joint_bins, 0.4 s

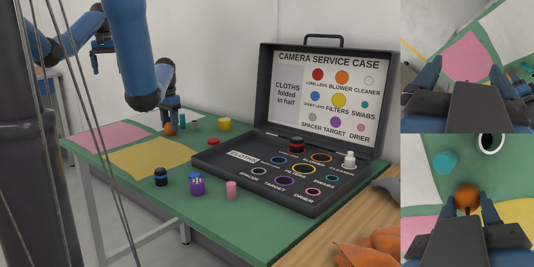R joints 1 7 92 0 -99 42, 484 -222 35, 0 0 -100, -68 -73 0, 47. L joints -18 42 74 0 -115 18, 623 38 231, 0 0 -100, 0 -100 0, 94. Torso joints 736. Base. Camera -799 -476 498, 93 10 -36, 9 -99 -6

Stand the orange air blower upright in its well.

129 128 138 128 119 127 99 128 128 128 128 128 128 255 128 128 128 128
